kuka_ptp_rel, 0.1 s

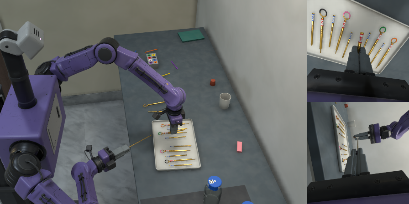R joints 62 36 63 129 -76 84 -9, 391 35 100, 82 57 0, 0 1 100, 2. L joints 122 1 19 71 -4 -63 51, 604 149 88, 1 0 -100, -22 98 0, 6. Torso joints 724. Camera 491 -1011 1364, 1 73 -69, 100 -2 0

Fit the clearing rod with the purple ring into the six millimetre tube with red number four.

R: PTP_REL {A1 0.04, A2 0.02, A3 0.02, A4 0.05, A5 0.05, A6 -0.01, A7 -0.02}
R: GRIP(0.0)
L: PTP_REL {A1 2.24, A2 0.01, A3 -0.28, A4 3.26, A5 0.00, A6 1.39, A7 3.87}
L: GRIP(0.0)
